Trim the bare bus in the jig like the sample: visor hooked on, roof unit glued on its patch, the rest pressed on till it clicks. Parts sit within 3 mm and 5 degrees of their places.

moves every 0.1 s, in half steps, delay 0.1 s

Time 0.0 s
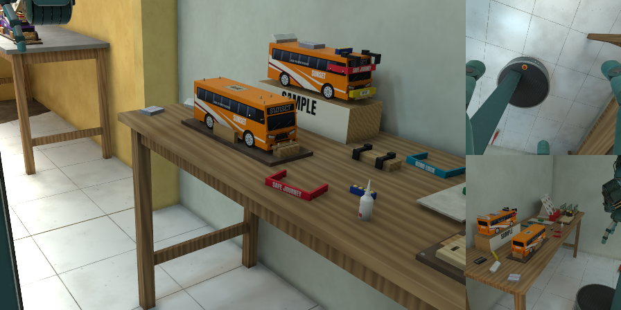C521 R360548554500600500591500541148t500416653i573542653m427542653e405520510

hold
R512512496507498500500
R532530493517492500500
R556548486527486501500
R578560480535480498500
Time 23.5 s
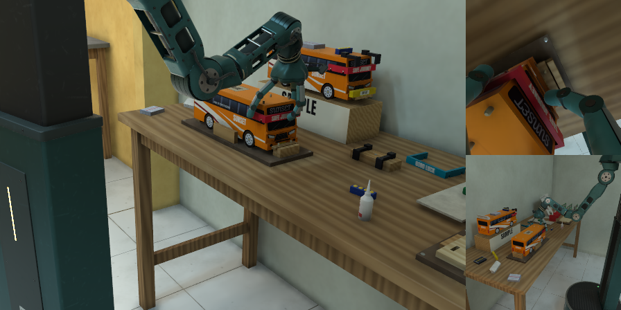C521 R538592564502600501465502406108t500425652i510506651m414550644e482556508

Rt500499501i506503501
Rt500499501
Rt500497500
Rt500497500
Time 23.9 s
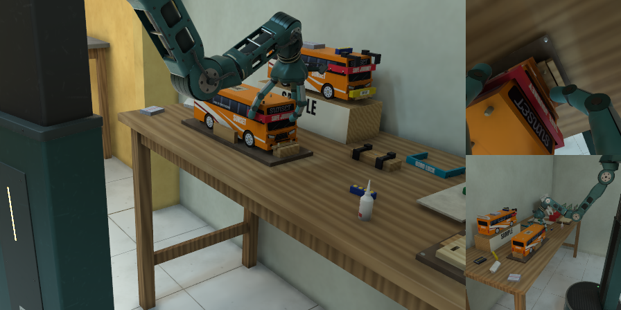C521 R538592564502600501465502406112t500422653i516509652m417548646e482556508

Rt500496499
Rt500496499
E495500
Rt500497500 E475501
E443502
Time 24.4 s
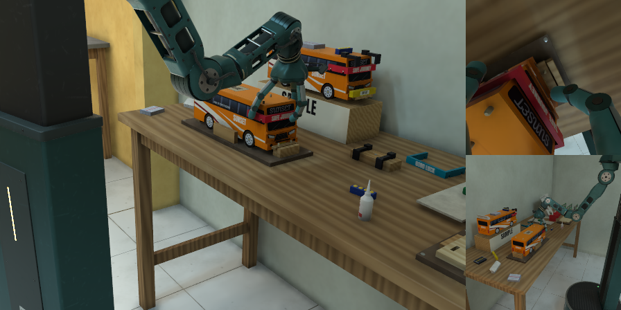C521 R538592564502600501465502406116t500417652i517510652m417548646e482556508

E409503
E383504
E373504
E379504
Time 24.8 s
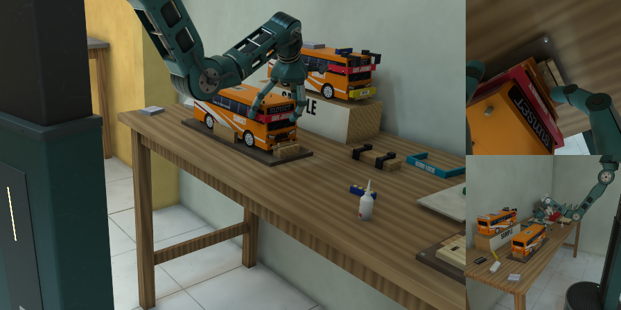C521 R538592564502600501465502406117t500415652i517510652m417548646e482556508

E401503
E436502
hold
hold
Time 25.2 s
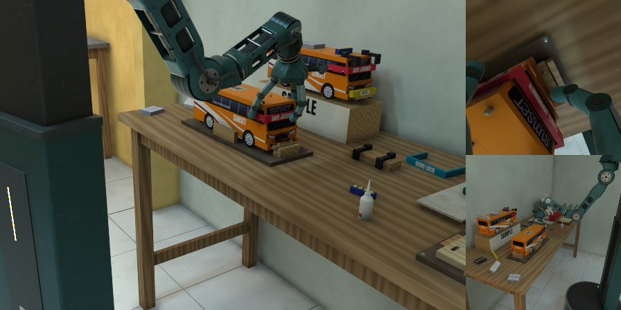C521 R538592564502600501465502406117t500415652i517510652m417548646e482556508

hold
hold
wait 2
R500472500497500500500
R508446496496496499500
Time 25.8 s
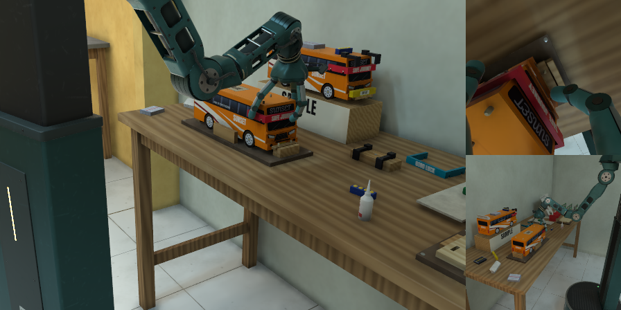C521 R538592564502600501465502406117t500415652i517510652m417548646e482556508

R531442481482480494500
R557456462467462488500
R571476452458448487500
R573494449454442489500
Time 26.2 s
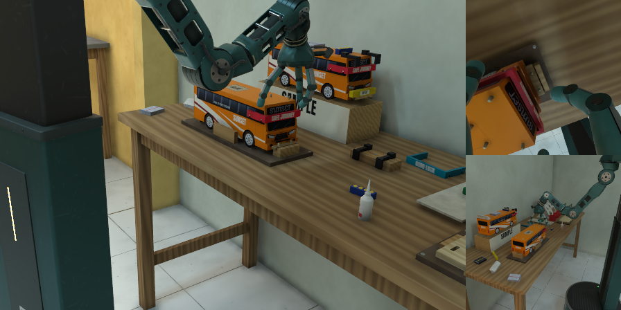C521 R545581559508599488479490403117t500415652i517510652m417548646e489551513

R571504450454438492500
R562508451455434495500
R553512454457434499500
R543516457457434501500
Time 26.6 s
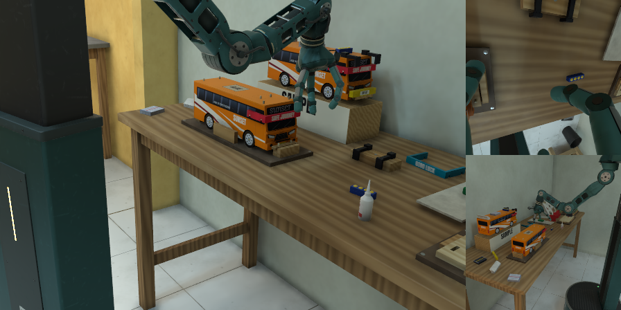C521 R560581548526589463521458412117t500415652i517510652m417548646e498543517

R533524457456436503500
R523530457455436505500
R511534457454438506500
R500534456451440507500
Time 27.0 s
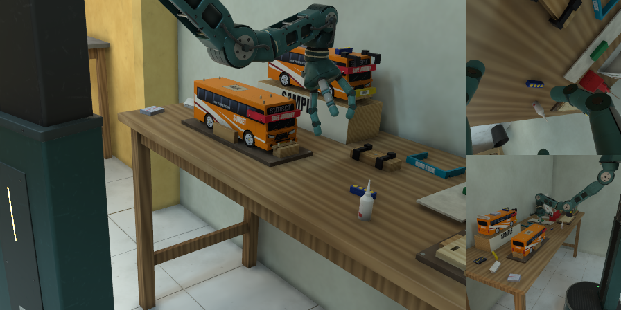C521 R569586538545576453558435450117t500415652i517510652m417548646e500541518

R493532455448442504500
R490530456447444506500
R487524456444446509500
R487518456443448511500
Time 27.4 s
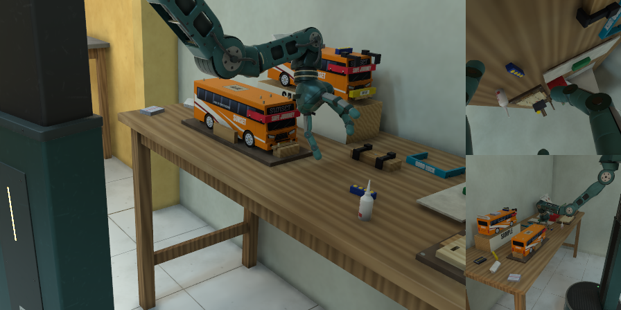C521 R568592528563560450571430506117t500415652i517510652m417548646e492547517

R486512458442450515500
R486508458442452520500
R489504457443456525500
R493502458442460532500
